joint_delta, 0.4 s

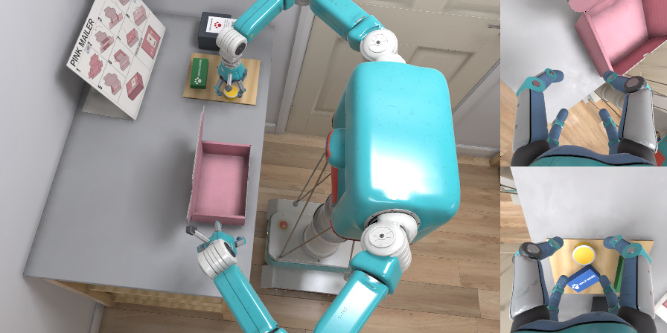R joints 71 66 -74 104 -92 80 -83, 456 -293 949, 0 0 -100, 72 -69 0, 79, tips 0 -46 123, 46 0 124, 0 46 123, -46 0 123. L joints 64 76 -64 114 -75 65 -26, 415 252 989, 1 -40 -92, 29 -88 39, 77, tips 0 45 124, 46 0 124, 0 -45 123, -46 0 123. Torso joints 483. Base. Camera 365 531 2115, 0 -42 -91, -99 -10 5

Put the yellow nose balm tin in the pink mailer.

R473521495488490478463501t500500500i500500500m500500500r500500500 L501499500499499500501501t500500500i500500500m500500500r500500500 B500500500
